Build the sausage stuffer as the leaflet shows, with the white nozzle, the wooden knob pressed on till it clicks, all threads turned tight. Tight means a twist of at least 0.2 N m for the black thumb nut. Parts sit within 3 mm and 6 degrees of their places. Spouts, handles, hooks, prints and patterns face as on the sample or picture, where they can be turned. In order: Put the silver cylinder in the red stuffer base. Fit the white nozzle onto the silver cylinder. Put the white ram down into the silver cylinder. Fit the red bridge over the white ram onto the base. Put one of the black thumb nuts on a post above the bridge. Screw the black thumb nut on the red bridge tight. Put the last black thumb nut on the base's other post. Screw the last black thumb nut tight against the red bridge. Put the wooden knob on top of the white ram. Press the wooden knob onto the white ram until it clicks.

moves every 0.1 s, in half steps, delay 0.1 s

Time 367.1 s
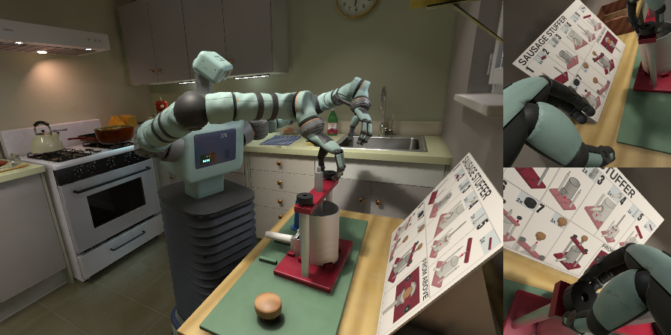C516 R548557421500600500548501412029t512517605i517559605m504558605e464510423 L585547477467594491474500596039t513487604i518435606m504435605e573522571

R496496498497598501500t502506500m501500500
R496496500497584501500t502510498i500497499m501498499
R496496500500548500500t501513498i500494499m500497499
R496496500500516500500i500495499
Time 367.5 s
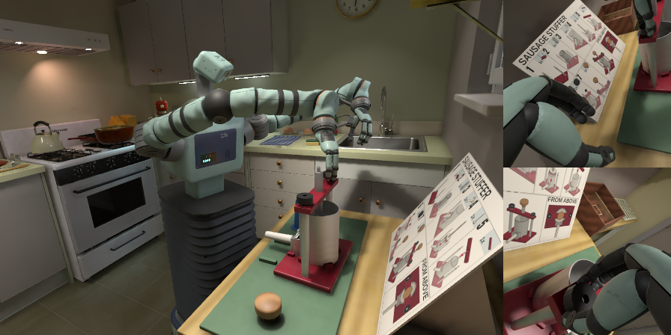C516 R548557420500600500474500403029t512517604i518559605m504559605e479512443 L586547477467594491474500596039t513487604i518435606m504435605e573522571

R494496499t502510498
Ri500496499
R493496501502498501500t502506499i500498500m500499500
R493496501502492501500t500502500i500499500
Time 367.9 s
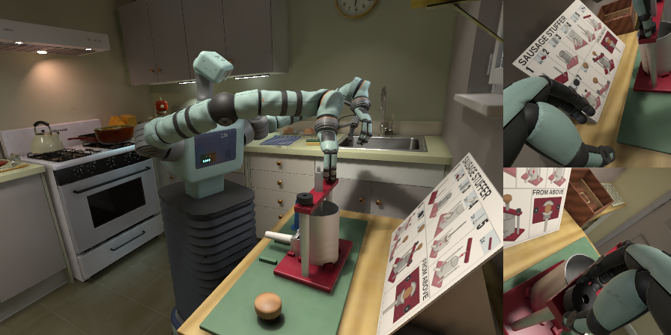C516 R548557420500600500471500404028t512517604i518558605m503558605e479512444 L585547477467594491474500596039t513487604i518435606m504435605e573522571

R496496500502478501500t499500500i500501500m500501500
R496498500502444501500t499499500i500501500m500502500
R495498502502414501500t499498500i500502500m500503500
R495496502500400500500t499498500i500503500m500503500
